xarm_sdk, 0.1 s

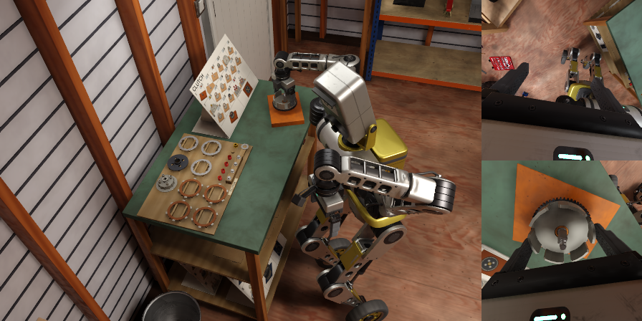R 55 -605 89, -2 2 -100, -30 95 3, 105. L 282 288 466, 0 0 -100, 0 -100 0, 110. Base. Camera 621 937 1527, -13 -65 -75, -95 31 -10
right.set_servo_cartesian([55.3, -604.6, 89.4, 178.5, -0.7, -162.5])
right.set_gripper_position(811)
left.set_servo_cartesian([282.5, 288.0, 466.0, -180.0, 0.0, 0.0])
left.set_gripper_position(850)
base.move(0.0, 0.0, 0.0)

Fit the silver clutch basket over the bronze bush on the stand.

right.set_servo_cartesian([57.4, -607.8, 89.4, 178.9, -0.3, -162.4])
right.set_gripper_position(731)
left.set_servo_cartesian([283.0, 287.6, 466.0, -179.9, 0.0, 0.0])
base.move(0.1, -0.1, 0.0)
